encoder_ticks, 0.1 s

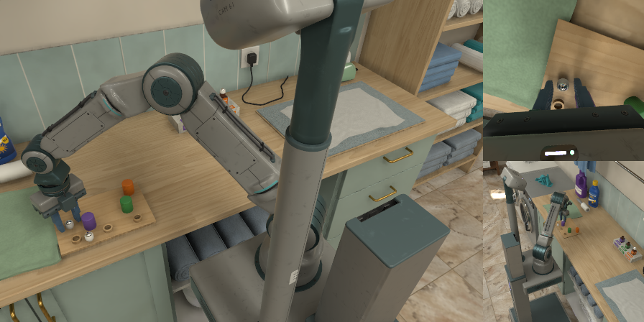R joints -39 40 16 90 -12 51 37, 424 435 33, 0 2 -100, 37 -93 -2, 35. Torso joints 523. Base. Camera -323 397 778, 64 -41 -64, -51 -86 4
1608,2499,2232,3072,1909,2632,2474,35,523,0,0,2048

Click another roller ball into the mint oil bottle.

1608,2497,2233,3073,1909,2633,2474,0,522,0,0,2048
